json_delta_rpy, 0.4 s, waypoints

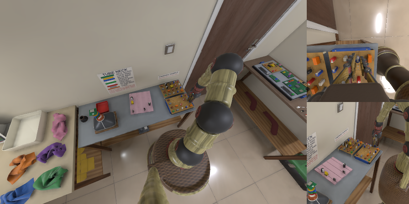R 474 -324 68, 0 0 -100, -99 -10 0, 13. Camera 42 172 1002, 47 -11 -88, -22 -97 0

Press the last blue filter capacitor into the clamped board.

{"arm": {"position": {"x": 0.5, "y": 2.0, "z": -1.7}, "grip": 0.00}}
